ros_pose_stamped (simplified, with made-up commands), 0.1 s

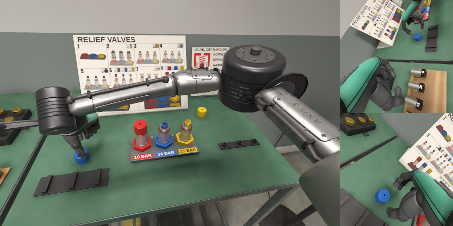R 511 64 63, -1 -1 -100, 100 -2 -1, 54, tips 15 13 124, 24 81 125, 7 81 126, -10 40 66, -22 39 60. L 521 361 152, 0 0 -100, -51 86 0, 13, tips 17 -27 107, 17 -67 108, 6 -43 74, -10 -41 66, -22 -40 59. Base. Head -22 31. Camera 150 -33 433, 71 -32 -63, -37 -93 6
right_pose: {position: {x: 0.5106, y: 0.0642, z: 0.0633}, orientation: {x: 0.715, y: 0.699, z: -0.005, w: 0.001}}
right_gripper: {position: 0.0536}
right_thumb: {thumb_x: 0.0145, thumb_y: 0.0126, thumb_z: 0.1241}
right_index: {index_x: 0.0242, index_y: 0.0813, index_z: 0.1253}
right_middle: {middle_x: 0.0067, middle_y: 0.0810, middle_z: 0.1257}
right_ring: {ring_x: -0.0097, ring_y: 0.0403, ring_z: 0.0657}
right_little: {little_x: -0.0215, little_y: 0.0389, little_z: 0.0598}
left_pose: {position: {x: 0.5215, y: 0.3610, z: 0.1518}, orientation: {x: 0.263, y: -0.965, z: 0.001, w: 0.002}}
left_gripper: {position: 0.0131}
left_thumb: {thumb_x: 0.0172, thumb_y: -0.0270, thumb_z: 0.1066}
left_index: {index_x: 0.0172, index_y: -0.0670, index_z: 0.1079}
left_middle: {middle_x: 0.0063, middle_y: -0.0434, middle_z: 0.0738}
left_ring: {ring_x: -0.0096, ring_y: -0.0407, ring_z: 0.0657}
left_little: {little_x: -0.0217, little_y: -0.0396, little_z: 0.0592}
base: {forward: 0.0000, left: 0.0000, turn_left: 0.000}
head: {pan: -0.380, tilt: 0.539}

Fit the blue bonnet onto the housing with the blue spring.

right_pose: {position: {x: 0.5127, y: 0.0788, z: 0.0529}, orientation: {x: 0.678, y: 0.735, z: -0.001, w: 0.000}}
right_gripper: {position: 0.0540}
right_thumb: {thumb_x: 0.0146, thumb_y: 0.0122, thumb_z: 0.1241}
right_index: {index_x: 0.0241, index_y: 0.0815, index_z: 0.1253}
right_middle: {middle_x: 0.0067, middle_y: 0.0811, middle_z: 0.1257}
right_ring: {ring_x: -0.0097, ring_y: 0.0404, ring_z: 0.0657}
right_little: {little_x: -0.0214, little_y: 0.0393, little_z: 0.0596}
left_pose: {position: {x: 0.5213, y: 0.3607, z: 0.1522}, orientation: {x: 0.263, y: -0.965, z: 0.001, w: 0.002}}
left_index: {index_x: 0.0170, index_y: -0.0668, index_z: 0.1079}
left_middle: {middle_x: 0.0063, middle_y: -0.0436, middle_z: 0.0732}
left_ring: {ring_x: -0.0096, ring_y: -0.0407, ring_z: 0.0652}
left_little: {little_x: -0.0215, little_y: -0.0396, little_z: 0.0593}
base: {forward: 0.0000, left: 0.0001, turn_left: 0.000}
head: {pan: -0.378, tilt: 0.539}
